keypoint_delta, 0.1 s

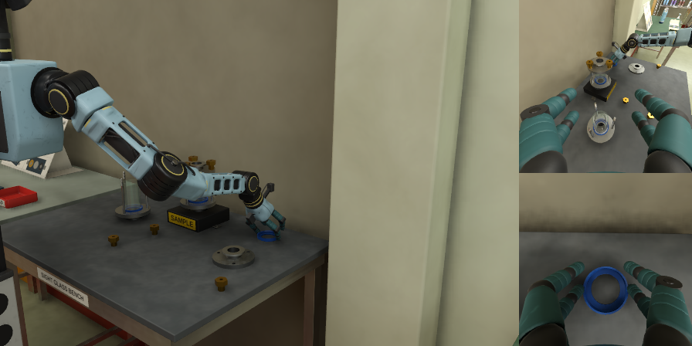R 32 592 1476, 35 82 45, 78 0 -62, 52, tips 19 -36 131, 19 32 131, -19 40 131, -19 -39 131. L -496 294 1648, 85 50 -19, -22 0 -98, 78, tips 18 47 131, 19 -47 131, -19 -47 131, -19 47 131. Base. Camera 617, 0 27 96, 100 0 0

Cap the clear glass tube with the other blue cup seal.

R500501500505499499498500504t500498500i500505500m500498500r500502500 L500500500500500495502500504m500499500r500500500 B500500500
